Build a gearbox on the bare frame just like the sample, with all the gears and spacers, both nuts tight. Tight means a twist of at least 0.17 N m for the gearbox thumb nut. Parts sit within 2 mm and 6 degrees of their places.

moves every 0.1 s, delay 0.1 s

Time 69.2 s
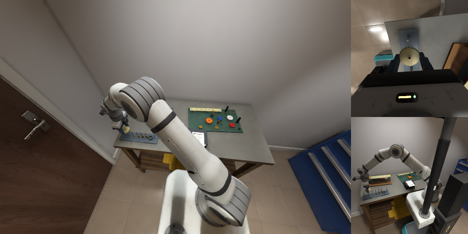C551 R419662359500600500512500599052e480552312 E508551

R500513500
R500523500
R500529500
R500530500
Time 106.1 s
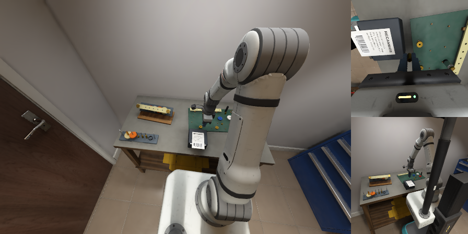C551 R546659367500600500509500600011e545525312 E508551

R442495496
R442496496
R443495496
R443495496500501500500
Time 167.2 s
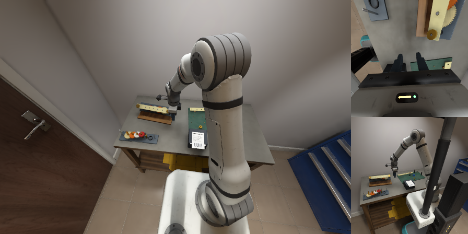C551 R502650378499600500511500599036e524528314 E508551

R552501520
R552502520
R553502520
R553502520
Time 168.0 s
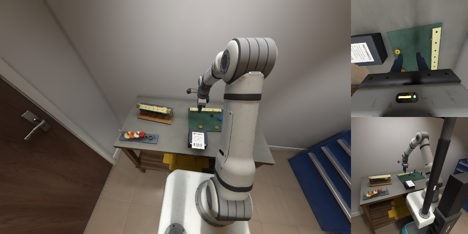C551 R547652395500600500511500599036e544532323 E508551

R552502520
R551505519
R549510518
R538516515
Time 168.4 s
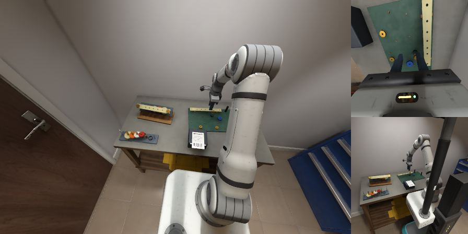C551 R568653403500600500511500599036e554538329 E508551

R522520509
R509518503
R502512500
R500507500
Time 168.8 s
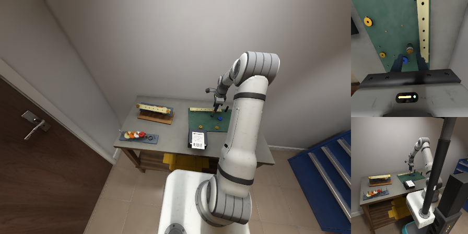C551 R577661406500600500511500599036e561545335 E508551

R499504500
R499502500500501500500
hold
hold
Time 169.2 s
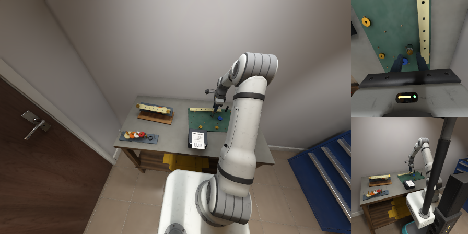C551 R577662406500600500512500599036e561546336 E508551

R500505500
R500511500
R500519501
R500524501
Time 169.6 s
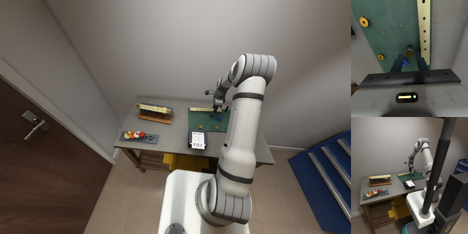C551 R577665406500600500512500599036e561547337 E508551

R499526500
R499523499
R500516499
R500509500
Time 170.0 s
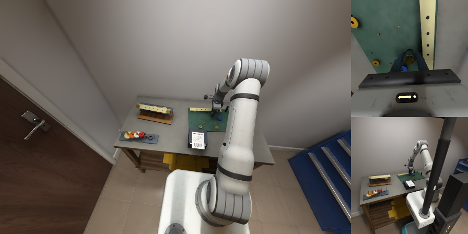C551 R576676406500600500512500599036e562552341 E508551

R500504500
R500501500
hold
hold
R500499500500500500464
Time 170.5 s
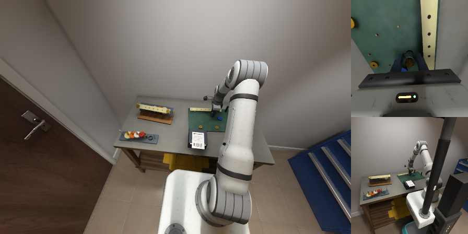C551 R577677407500600500512500599036e562554342 E508551

hold
hold
hold
hold
hold
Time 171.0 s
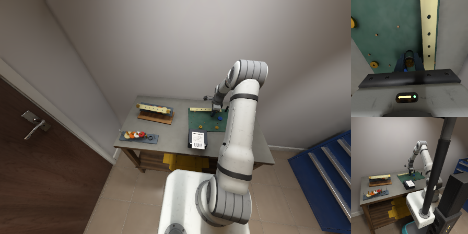C551 R577677407500600500512500599023e562554342 E508551

R500498500
R500495500
R498487499
R494477497
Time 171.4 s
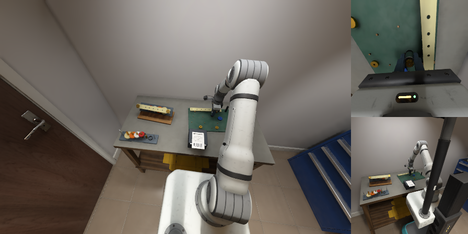C551 R576676406500600500512500599022e562553342 E508551

R484470492
R470470486
R458476482
R452483479
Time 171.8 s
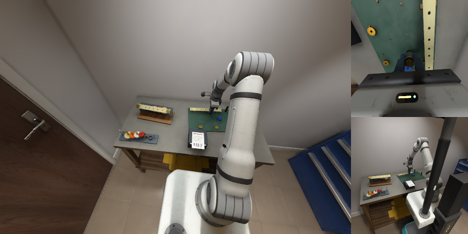C551 R567665403500600500512500599022e557545336 E508551

R451488478
R450491478
R450493478
R450493478
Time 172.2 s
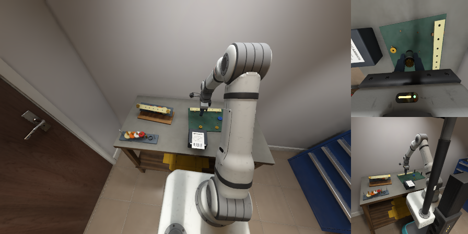C551 R547660393500600500512500599022e546537328 E508551

R450493477
R449493477
R449493478
R450493478
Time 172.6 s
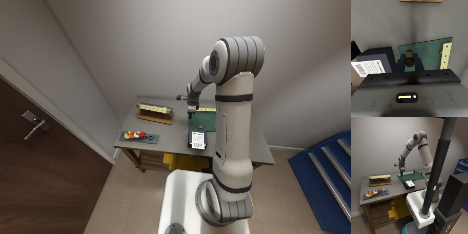C551 R525657384500600500512500599022e536532322 E508551

R450493478
R450493478500499500500
R450493478
R450493478
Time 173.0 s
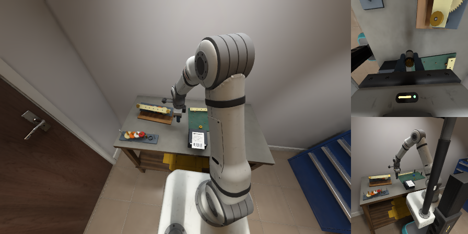C551 R504654375501600501512499599022e527529315 E508551

R450493478
R449493478
R449493478
R449493478
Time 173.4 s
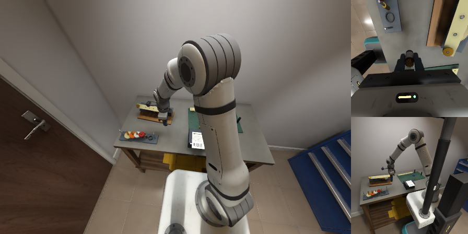C551 R483652365501600500512499599022e518528309 E508551

R451496478
R453500480
R462507484
R476513490
